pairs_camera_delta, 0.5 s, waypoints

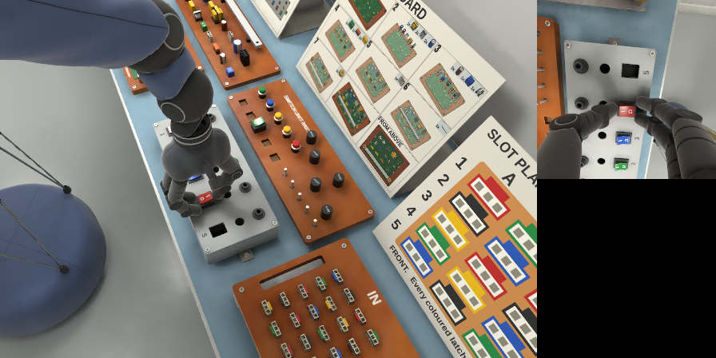R -116 31 833, -1 55 83, -90 36 -25, 27, tips 0 -25 176, 15 25 178, -15 24 178. Base. Camera 779, 1 -56 -83

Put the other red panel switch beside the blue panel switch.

position x=+0 y=+1 z=+2 rotation rx=+0.0 ry=+0.1 rz=+0.0 grip=-3 thumb thumb_x=+0 thumb_y=+1 thumb_z=+0 index index_x=+0 index_y=-1 index_z=+0 middle middle_x=+0 middle_y=-1 middle_z=+0 | base forward=+0 left=+1 turn_left=+0.0
